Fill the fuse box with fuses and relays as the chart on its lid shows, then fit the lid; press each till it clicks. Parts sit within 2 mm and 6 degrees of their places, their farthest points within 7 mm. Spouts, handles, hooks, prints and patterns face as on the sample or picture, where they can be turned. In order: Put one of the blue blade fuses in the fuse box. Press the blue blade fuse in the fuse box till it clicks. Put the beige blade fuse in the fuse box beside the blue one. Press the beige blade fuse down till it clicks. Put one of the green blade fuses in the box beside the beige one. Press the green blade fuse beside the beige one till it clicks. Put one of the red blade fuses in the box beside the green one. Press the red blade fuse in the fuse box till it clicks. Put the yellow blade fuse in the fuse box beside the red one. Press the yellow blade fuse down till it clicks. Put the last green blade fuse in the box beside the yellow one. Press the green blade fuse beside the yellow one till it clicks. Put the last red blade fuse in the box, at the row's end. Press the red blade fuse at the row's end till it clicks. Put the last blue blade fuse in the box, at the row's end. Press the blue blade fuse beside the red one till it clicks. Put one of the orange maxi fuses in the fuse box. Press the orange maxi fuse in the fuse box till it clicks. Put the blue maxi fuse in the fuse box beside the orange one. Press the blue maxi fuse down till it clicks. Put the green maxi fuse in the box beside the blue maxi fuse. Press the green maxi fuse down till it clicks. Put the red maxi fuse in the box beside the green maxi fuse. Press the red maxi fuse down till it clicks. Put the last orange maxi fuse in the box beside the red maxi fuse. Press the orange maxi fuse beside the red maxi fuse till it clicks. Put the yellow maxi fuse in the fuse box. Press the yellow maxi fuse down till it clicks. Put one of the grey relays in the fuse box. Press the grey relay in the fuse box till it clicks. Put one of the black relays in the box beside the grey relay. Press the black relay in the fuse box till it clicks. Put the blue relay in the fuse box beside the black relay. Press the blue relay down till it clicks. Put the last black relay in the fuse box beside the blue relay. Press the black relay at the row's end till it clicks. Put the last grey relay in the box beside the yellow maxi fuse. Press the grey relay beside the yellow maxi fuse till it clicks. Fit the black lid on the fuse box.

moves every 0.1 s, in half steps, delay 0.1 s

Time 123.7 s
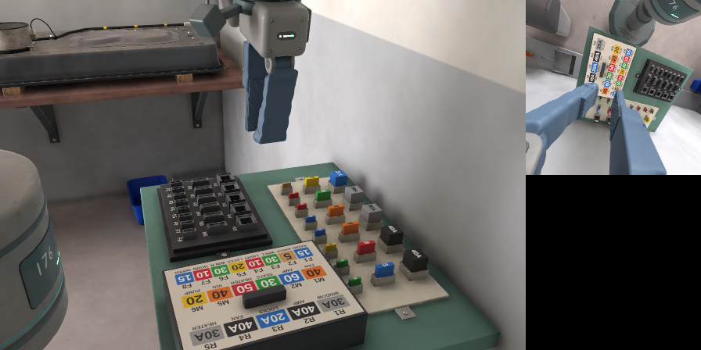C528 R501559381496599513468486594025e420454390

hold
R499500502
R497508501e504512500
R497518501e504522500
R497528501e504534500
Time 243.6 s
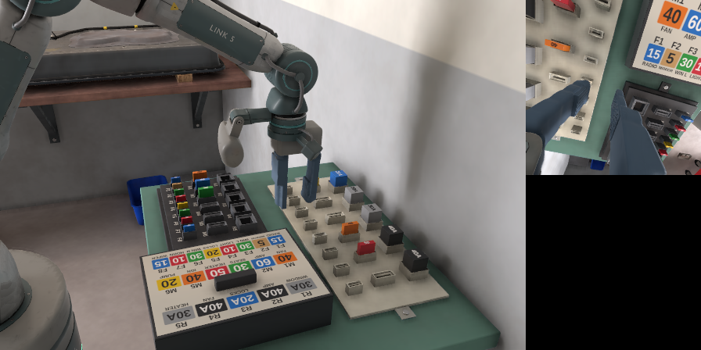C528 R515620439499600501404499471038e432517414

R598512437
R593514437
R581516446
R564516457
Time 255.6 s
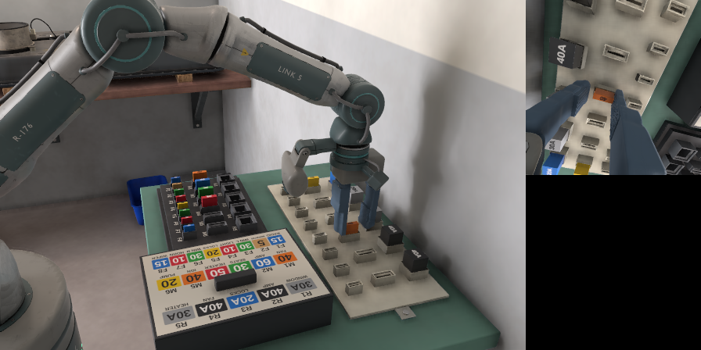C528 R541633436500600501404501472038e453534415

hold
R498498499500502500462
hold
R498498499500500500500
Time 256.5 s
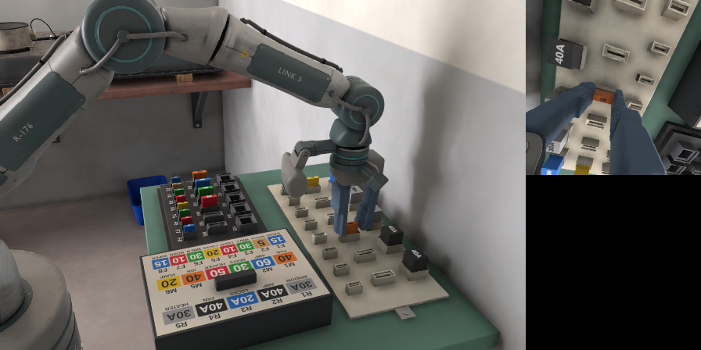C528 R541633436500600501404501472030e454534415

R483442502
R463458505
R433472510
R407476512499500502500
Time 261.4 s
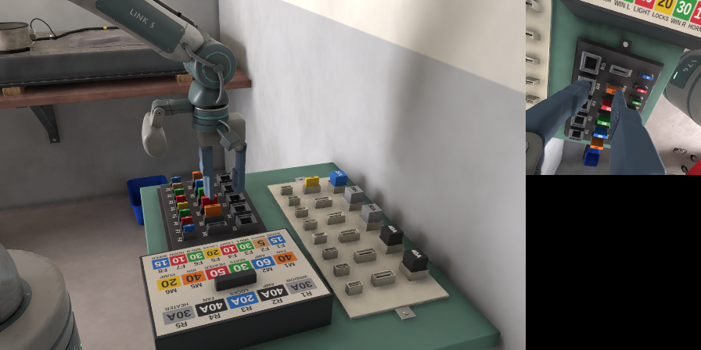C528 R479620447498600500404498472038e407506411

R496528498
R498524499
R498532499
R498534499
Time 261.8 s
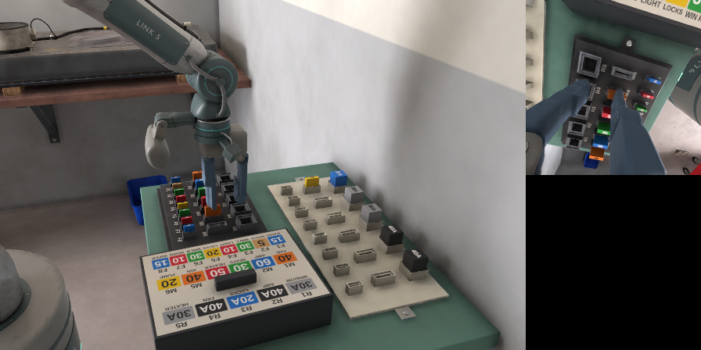C528 R479625447499600501404499472038e410507413

hold
hold
R498508499
R500484500
R511472508
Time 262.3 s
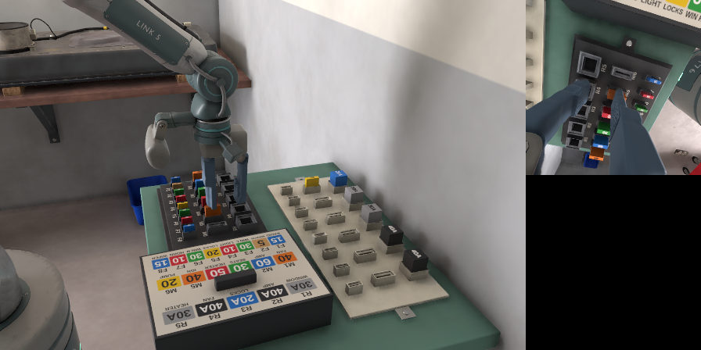C528 R479625447498600500404498472038e410507413

R525466520
R551478541
R573488558501500498500
R588498568
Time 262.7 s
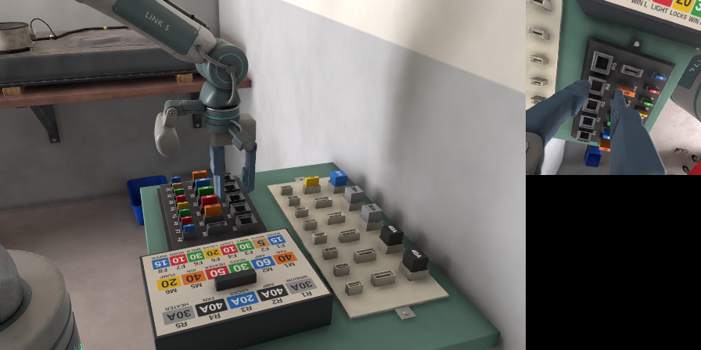C528 R485620451498600500404498472038e412508414

R592500570
R592504570499498497500
R592508570
R590514569502500496500
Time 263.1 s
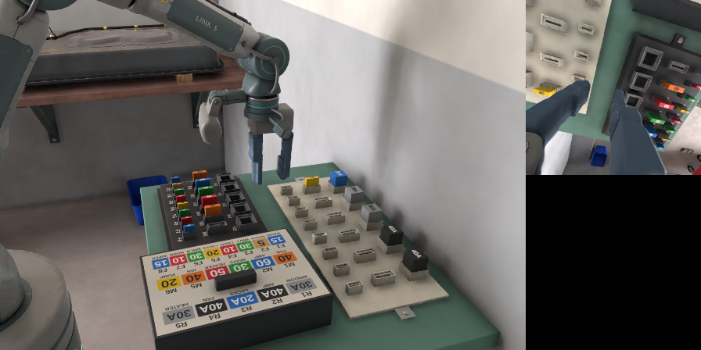C528 R504620465499600500404499472038e428517424

R587516567
R575518559
R559518546502498496500
R536516526
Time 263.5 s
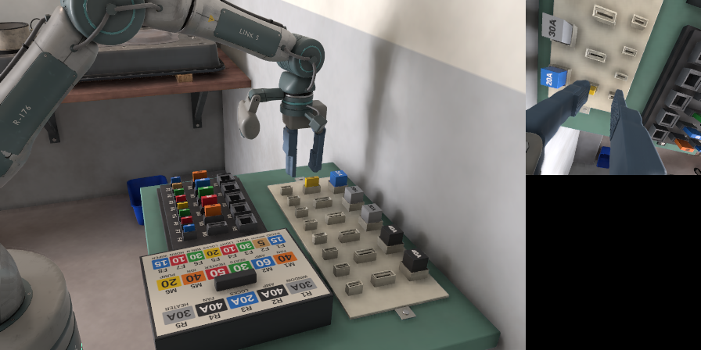C528 R521624479499600500404499472038e443531434

R515510510
hold
hold
hold
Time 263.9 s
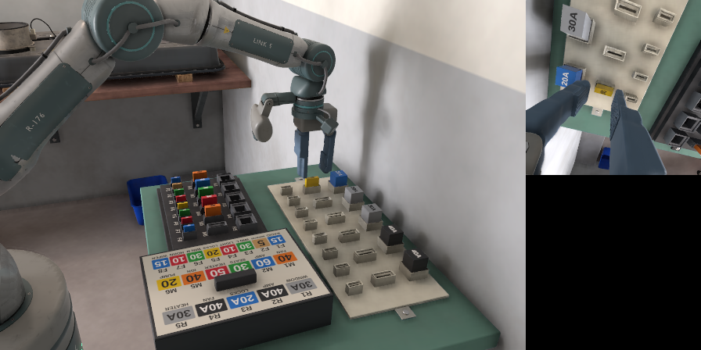C528 R526627483500600500404500471038e447536437

hold
R499512497500502500500
R499524497
R502530496
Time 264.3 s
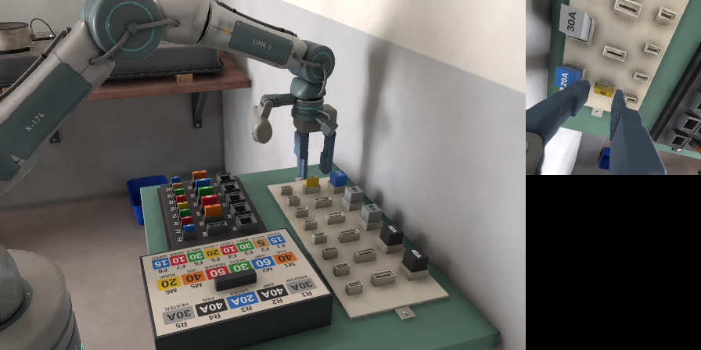C528 R526628483500600500404500472038e447536437

R503524499
R501514498
hold
hold
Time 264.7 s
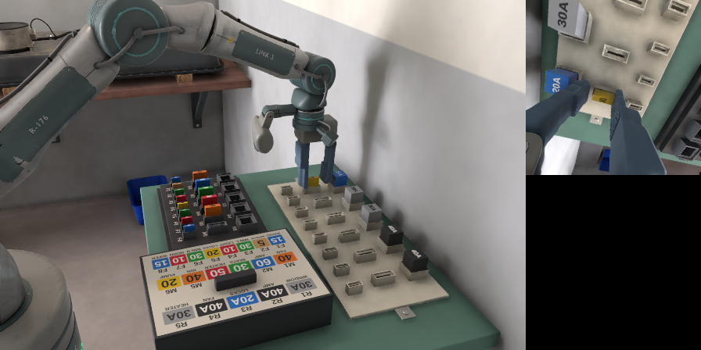C528 R527633483500600500404500472038e448538437

R499496497500500500462
hold
hold
R498496499
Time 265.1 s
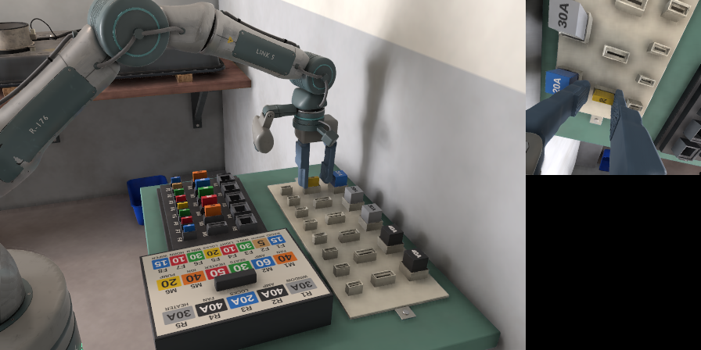C528 R527633483500600500404500472038e448538437

hold
hold
hold
hold
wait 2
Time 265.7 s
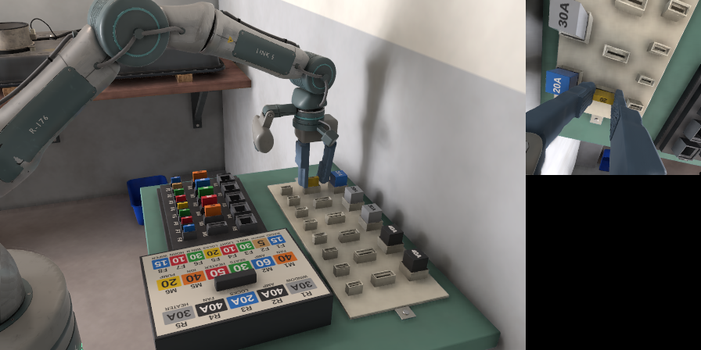C528 R527633483500600500404500472030e448538437

R498472499
R496448495
R485442485
R471460473
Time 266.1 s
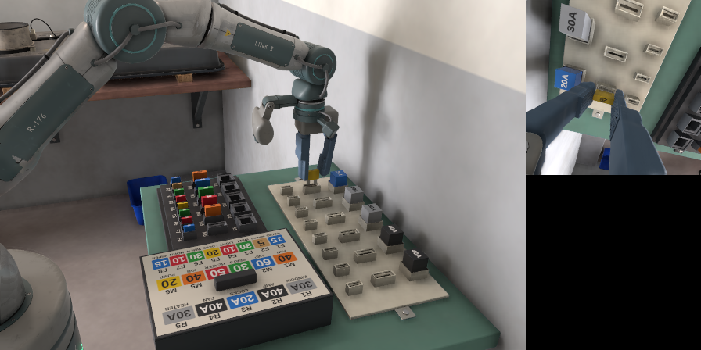C528 R527627483500600500404500472030e447537437

R450472453
R430476435
R418480424
R417486421
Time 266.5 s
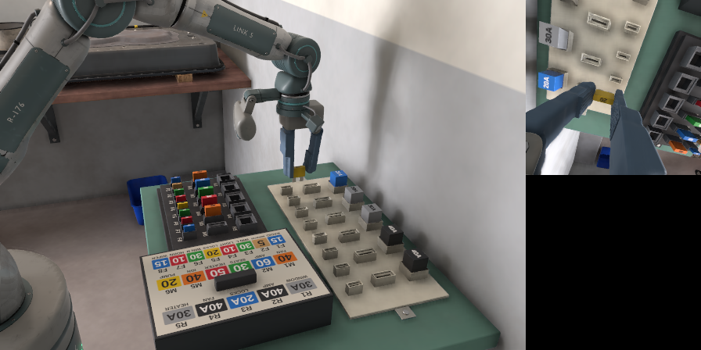C528 R516621473501600501404501472030e439526430

R417492421
R417494421
R416496420
R416498420498500504500
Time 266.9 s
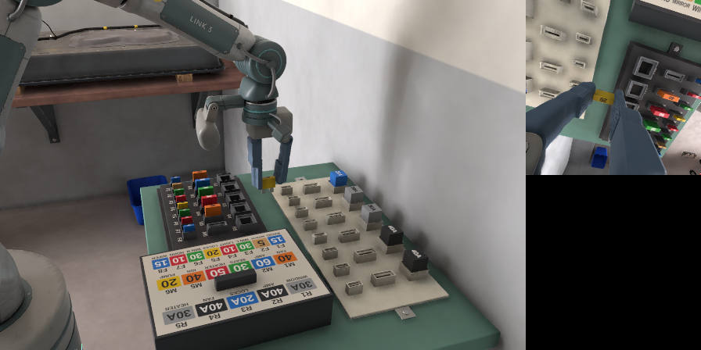C528 R499620457501600501404501472030e424514420

R416502423
R420504425
R430506435
R446506448
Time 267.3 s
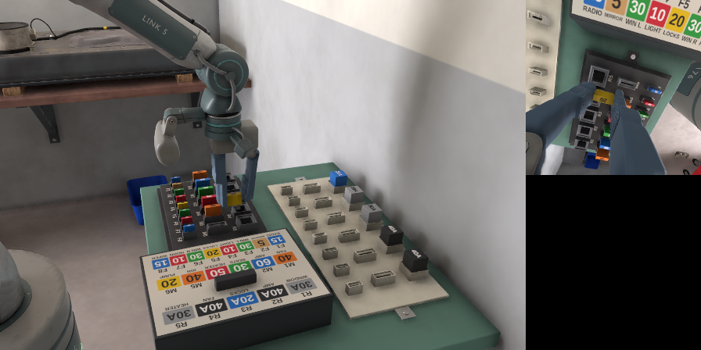C528 R483621441500600500404500472030e410507411

R467508469
R483506484
hold
R496498498
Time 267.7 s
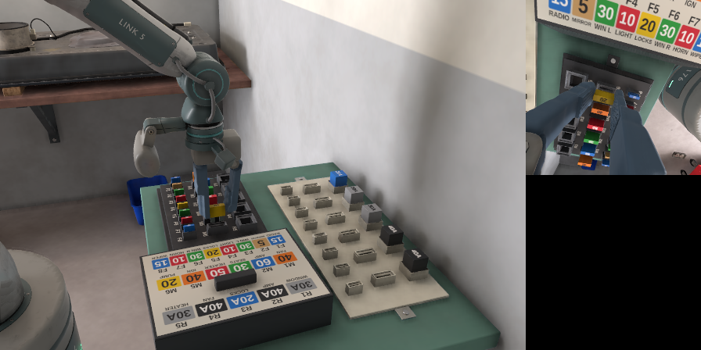C528 R477623436499600500404499472030e404505408

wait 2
R498502499502500501500
R498510499
R498520499
R500528500
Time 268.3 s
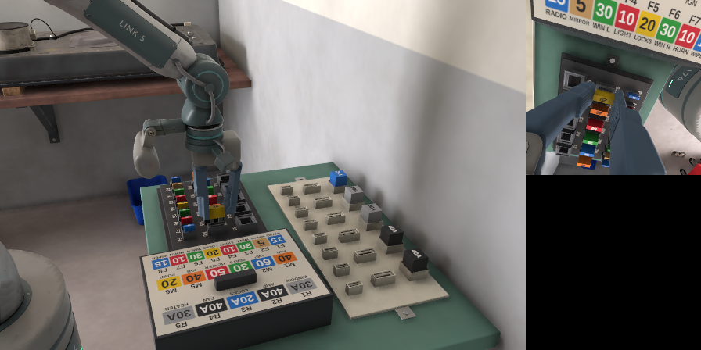C528 R477624436499600501404499472030e405505408

R498528499
R496528498499500502500
R496530500500500504500
R496532498499500506500
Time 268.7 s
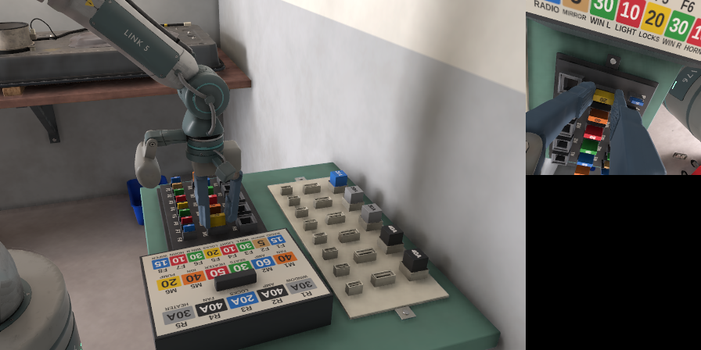C528 R477629436499600501404500472030e408506409

R496534498
R496530498497500505500
hold
hold
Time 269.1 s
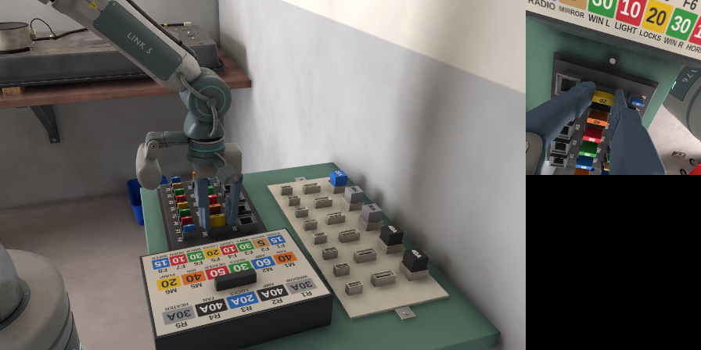C528 R477629436498600500404498472030e409506410

R498514499500500500500
R498502499501500498510
R498498499501500498509
hold
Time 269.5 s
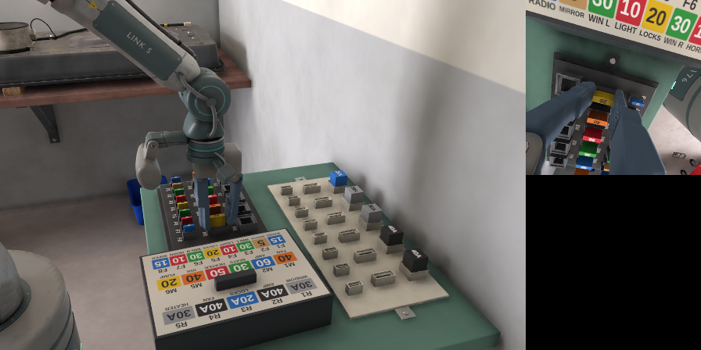C528 R477629436498600500404499472030e409506409

hold
hold
hold
hold
hold
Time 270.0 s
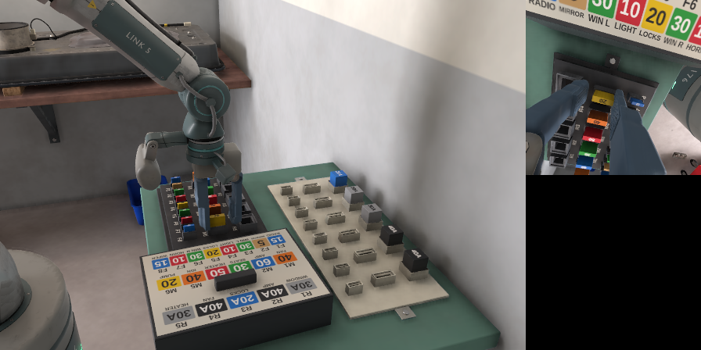C528 R477629436499600500404499472040e408506409

hold
hold
hold
R498456499
R498420499
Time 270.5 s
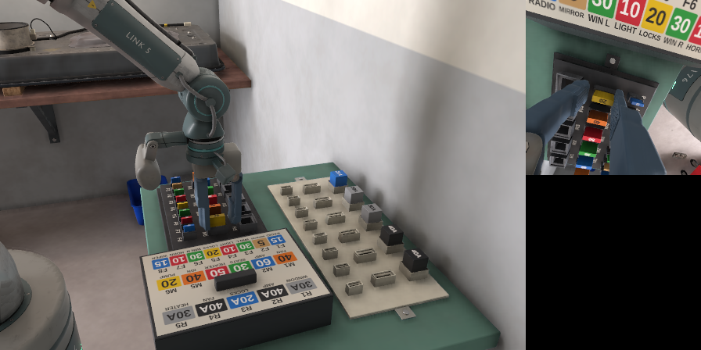C528 R477629436499600500404499472039e408506409

R516428504
R534474509
R534520509
R513540505
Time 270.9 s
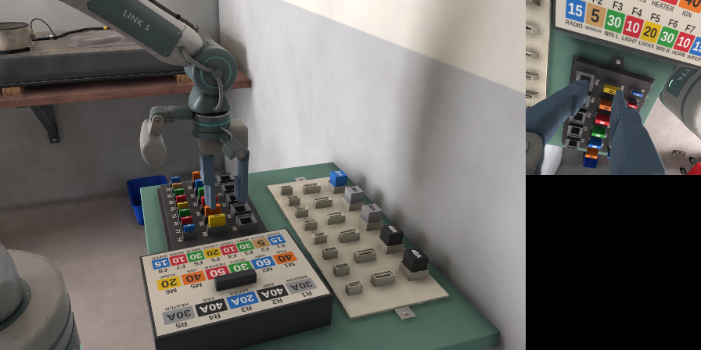C528 R482619437499600500404499472039e405505408

R498538499
R496528498
R498524499
R498532499
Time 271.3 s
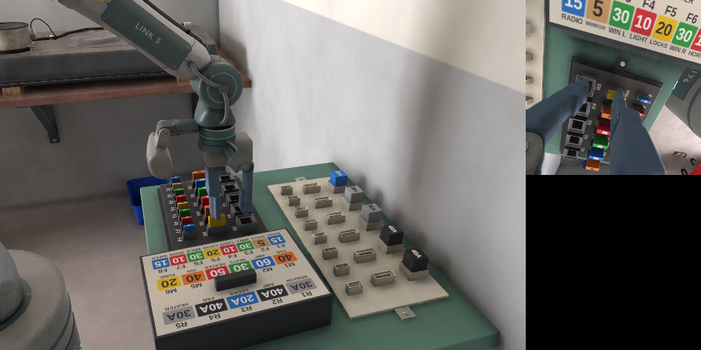C528 R482625437499600500404499472039e410506410

R498534499
hold
hold
R498506499
R502482501
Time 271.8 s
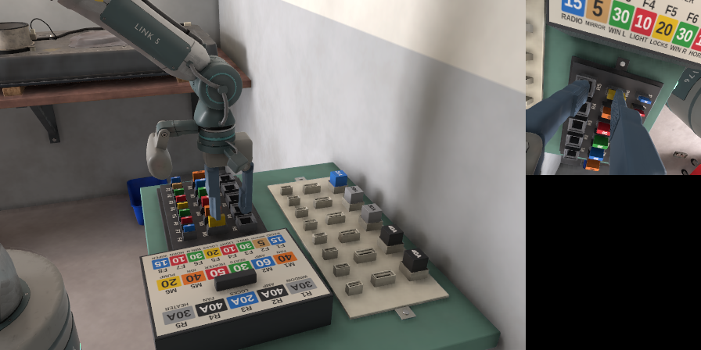C528 R482625437499600501404499472039e410506410

R515472506
R531468514
R560478528
R586486539501500498500
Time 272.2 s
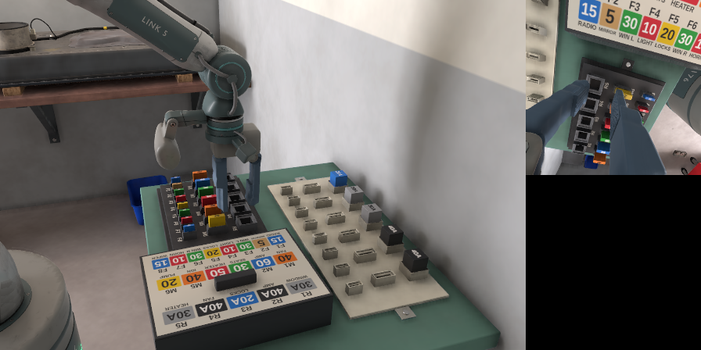C528 R487620439499600500404499472039e411507410

R602494546
R604496547
R604500547
R604502547
